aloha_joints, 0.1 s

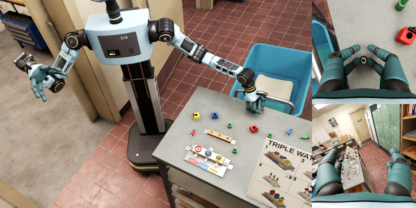R joints 25 38 20 127 -90 71 -82, 474 -214 1408, 65 75 -7, 69 -63 -35, 112, tips 19 -66 131, 19 66 131, -19 66 131, -19 -66 131. L joints -19 31 50 81 35 -66 90, 283 698 911, 31 32 -90, 72 -69 0, 15, tips 19 16 131, 19 -16 131, -19 -17 131, -19 16 131. Torso joints 850. Base. Camera 1210 337 2080, -65 -13 -75, -3 99 -15
[-0.334, 0.544, 0.865, 1.421, 0.607, -1.147, 1.568, 0.14, 0.019, 0.016, 0.131, 0.019, -0.016, 0.131, -0.019, -0.017, 0.131, -0.019, 0.016, 0.131, 0.434, 0.655, 0.342, 2.223, -1.578, 1.242, -1.435, 1.00, 0.019, -0.066, 0.131, 0.019, 0.066, 0.131, -0.019, 0.066, 0.131, -0.019, -0.066, 0.131, 0.850, 0.000, 0.000, 0.000]

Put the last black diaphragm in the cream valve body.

[-0.334, 0.541, 0.863, 1.420, 0.605, -1.143, 1.568, 0.09, 0.019, 0.013, 0.130, 0.019, -0.012, 0.130, -0.019, -0.013, 0.130, -0.019, 0.012, 0.130, 0.434, 0.655, 0.342, 2.223, -1.578, 1.242, -1.435, 1.00, 0.019, -0.066, 0.131, 0.019, 0.066, 0.131, -0.019, 0.066, 0.131, -0.019, -0.066, 0.131, 0.850, 0.000, 0.000, 0.000]
